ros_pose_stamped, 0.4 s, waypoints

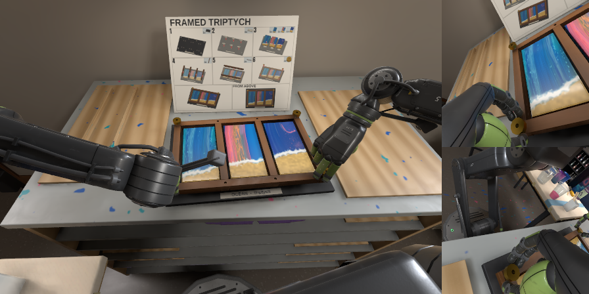R 303 -361 53, 0 0 -100, -45 89 0, 27, tips 15 26 124, 24 68 125, 6 68 126, -10 41 62, -22 39 57. L 373 22 53, 1 -1 -100, -99 -11 -1, 26, tips 15 -26 124, 23 -67 125, 6 -68 126, -10 -42 58, -22 -41 52. Base. Head -16 50. Camera 96 -23 496, 62 -17 -77, -27 -96 0
right_pose: {position: {x: 0.3031, y: -0.3612, z: 0.0533}, orientation: {x: 0.234, y: -0.972, z: 0.001, w: 0.003}}
right_gripper: {position: 0.0273}
right_thumb: {thumb_x: 0.0152, thumb_y: 0.0257, thumb_z: 0.1241}
right_index: {index_x: 0.0238, index_y: 0.0679, index_z: 0.1249}
right_middle: {middle_x: 0.0059, middle_y: 0.0682, middle_z: 0.1256}
right_ring: {ring_x: -0.0099, ring_y: 0.0411, ring_z: 0.0616}
right_little: {little_x: -0.0217, little_y: 0.0392, little_z: 0.0568}
left_pose: {position: {x: 0.3727, y: 0.0223, z: 0.0532}, orientation: {x: 0.745, y: -0.667, z: 0.005, w: 0.001}}
left_gripper: {position: 0.0263}
left_thumb: {thumb_x: 0.0152, thumb_y: -0.0264, thumb_z: 0.1240}
left_index: {index_x: 0.0234, index_y: -0.0671, index_z: 0.1252}
left_middle: {middle_x: 0.0064, middle_y: -0.0682, middle_z: 0.1255}
left_ring: {ring_x: -0.0103, ring_y: -0.0421, ring_z: 0.0580}
left_little: {little_x: -0.0222, little_y: -0.0408, little_z: 0.0524}
base: {forward: 0.0000, left: 0.0000, turn_left: 0.000}
head: {pan: -0.272, tilt: 0.871}

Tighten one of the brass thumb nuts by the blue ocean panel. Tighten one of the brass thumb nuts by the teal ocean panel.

right_pose: {position: {x: 0.3029, y: -0.3614, z: 0.0536}, orientation: {x: 0.480, y: -0.877, z: 0.002, w: 0.005}}
right_gripper: {position: 0.0212}
right_thumb: {thumb_x: 0.0153, thumb_y: 0.0253, thumb_z: 0.1241}
right_index: {index_x: 0.0238, index_y: 0.0649, index_z: 0.1249}
right_middle: {middle_x: 0.0059, middle_y: 0.0629, middle_z: 0.1254}
right_ring: {ring_x: -0.0099, ring_y: 0.0398, ring_z: 0.0666}
right_little: {little_x: -0.0214, little_y: 0.0388, little_z: 0.0591}
left_pose: {position: {x: 0.3714, y: 0.0215, z: 0.0528}, orientation: {x: 0.894, y: -0.449, z: 0.002, w: -0.003}}
left_gripper: {position: 0.0175}
left_thumb: {thumb_x: 0.0152, thumb_y: -0.0304, thumb_z: 0.1240}
left_index: {index_x: 0.0234, index_y: -0.0622, index_z: 0.1252}
left_middle: {middle_x: 0.0064, middle_y: -0.0629, middle_z: 0.1253}
left_ring: {ring_x: -0.0103, ring_y: -0.0400, ring_z: 0.0663}
left_little: {little_x: -0.0207, little_y: -0.0386, little_z: 0.0595}
head: {pan: -0.270, tilt: 0.871}
